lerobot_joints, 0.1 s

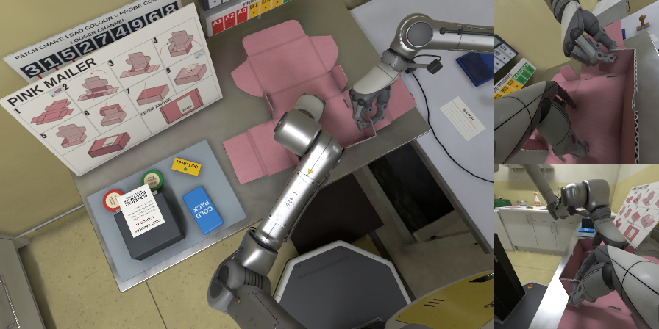R joints 53 47 -67 92 119 -66 -40, 493 -119 56, -53 6 -84, 3 100 5, 0, tips 18 43 122, 20 56 124, 7 49 68, -11 47 60. L joints 22 17 -43 107 22 -72 11, 556 12 17, 0 0 -100, -71 71 0, 46, tips 12 -8 133, 16 -94 134, 7 -47 80, -11 -43 71. Torso joints 883. Base. Camera 260 298 975, 26 -10 -96, -37 -93 0
{"right_j1.pos": 52.6, "right_j2.pos": 46.8, "right_j3.pos": -66.6, "right_j4.pos": 92.3, "right_j5.pos": 118.9, "right_j6.pos": -66.0, "right_j7.pos": -39.6, "right_grip.pos": 0, "right_thumb_x.pos": 18.4, "right_thumb_y.pos": 42.8, "right_thumb_z.pos": 122.0, "right_index_x.pos": 19.8, "right_index_y.pos": 56.4, "right_index_z.pos": 123.6, "right_middle_x.pos": 7.2, "right_middle_y.pos": 48.8, "right_middle_z.pos": 67.5, "right_ring_x.pos": -10.8, "right_ring_y.pos": 47.0, "right_ring_z.pos": 60.0, "left_j1.pos": 22.3, "left_j2.pos": 17.2, "left_j3.pos": -43.5, "left_j4.pos": 106.9, "left_j5.pos": 22.3, "left_j6.pos": -71.8, "left_j7.pos": 10.8, "left_grip.pos": 44, "left_thumb_x.pos": 11.8, "left_thumb_y.pos": -8.5, "left_thumb_z.pos": 133.0, "left_index_x.pos": 16.0, "left_index_y.pos": -94.4, "left_index_z.pos": 134.3, "left_middle_x.pos": 6.6, "left_middle_y.pos": -46.9, "left_middle_z.pos": 80.3, "left_ring_x.pos": -10.9, "left_ring_y.pos": -43.4, "left_ring_z.pos": 71.4, "t1.pos": 883.4, "forward.pos": 0.0, "left.pos": 0.0, "turn_left.pos": 0.0}

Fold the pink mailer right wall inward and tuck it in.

{"right_j1.pos": 53.7, "right_j2.pos": 40.2, "right_j3.pos": -65.5, "right_j4.pos": 77.4, "right_j5.pos": 125.6, "right_j6.pos": -77.1, "right_j7.pos": -42.1, "right_grip.pos": 0, "right_thumb_x.pos": 20.4, "right_thumb_y.pos": 62.7, "right_thumb_z.pos": 113.1, "right_index_x.pos": 23.6, "right_index_y.pos": 37.4, "right_index_z.pos": 111.4, "right_middle_x.pos": 7.1, "right_middle_y.pos": 48.0, "right_middle_z.pos": 68.1, "right_ring_x.pos": -10.8, "right_ring_y.pos": 46.4, "right_ring_z.pos": 60.1, "left_j1.pos": 21.7, "left_j2.pos": 17.3, "left_j3.pos": -43.7, "left_j4.pos": 105.8, "left_j5.pos": 22.5, "left_j6.pos": -70.3, "left_j7.pos": 10.0, "left_grip.pos": 30, "left_thumb_x.pos": 12.6, "left_thumb_y.pos": -12.2, "left_thumb_z.pos": 133.4, "left_index_x.pos": 17.8, "left_index_y.pos": -92.0, "left_index_z.pos": 135.1, "left_middle_x.pos": 6.6, "left_middle_y.pos": -46.7, "left_middle_z.pos": 80.5, "left_ring_x.pos": -11.0, "left_ring_y.pos": -43.7, "left_ring_z.pos": 71.7, "t1.pos": 882.4, "forward.pos": 0.1, "left.pos": 0.2, "turn_left.pos": 0.0}
